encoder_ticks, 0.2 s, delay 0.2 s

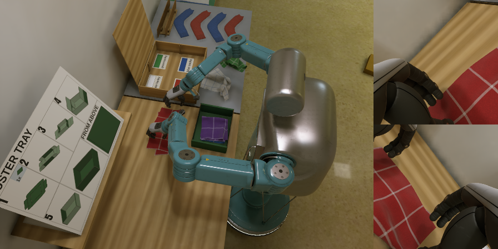R joints 80 43 -80 107 47 -67 51, 552 -151 88, -2 -3 -100, 96 29 -3, 45, tips 15 17 124, 21 77 125, 4 77 126. L joints 102 11 -117 85 53 -60 94, 587 28 52, -1 0 -100, -100 -3 1, 33, tips 15 -23 124, 21 -71 125, 5 -71 125. Torso joints 254. Base. Camera 283 638 1256, 13 -50 -85, -97 -25 0
2955,2537,1133,3264,2586,1287,2626,45,15,17,124,21,77,125,4,77,126,3205,2171,721,3018,2651,1361,3122,33,15,-23,124,21,-71,125,5,-71,125,254,0,0,2048

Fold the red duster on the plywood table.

2994,2535,1140,3197,2743,1321,2413,45,15,17,124,21,76,125,4,77,126,3180,2123,719,2896,2714,1398,3053,33,15,-22,124,21,-71,125,5,-71,125,253,0,0,2048
